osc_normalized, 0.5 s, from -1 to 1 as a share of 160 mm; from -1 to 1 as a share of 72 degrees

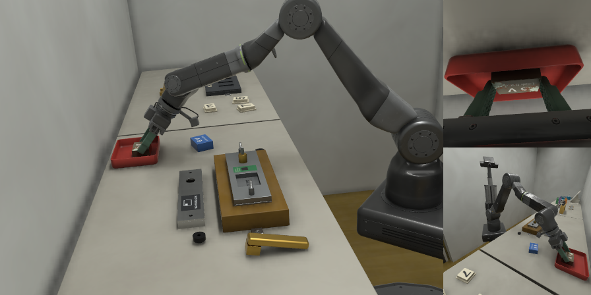R 738 334 886, 48 42 -77, -66 75 0, 63. Base. Camera -263 1185 1394, 59 -71 -39, -79 -61 -9

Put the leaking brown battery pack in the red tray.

[-0.004, -0.001, -0.016, -0.001, 0.001, 0.007, -0.45, 0.000, 0.000, 0.000]
